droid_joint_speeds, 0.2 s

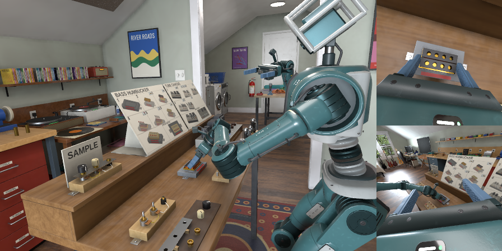R joints 14 50 45 144 -72 74 -3, 314 -231 414, 64 75 -13, 76 -63 13, 110. L joints 56 21 -74 100 -156 86 72, 530 41 46, 61 0 -79, 1 -100 0, 87. Torso joints 387. Base. Camera 127 990 458, 40 -89 -23, -92 -40 -5

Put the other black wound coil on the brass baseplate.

[0.00, 0.00, 0.00, 0.00, 0.00, 0.00, 0.00, 0.00, 0.00, 0.00, 0.00, -0.01, -0.01, -0.01, 0.00, 0.08, 0.000, 0.000, 0.000, 0.00]
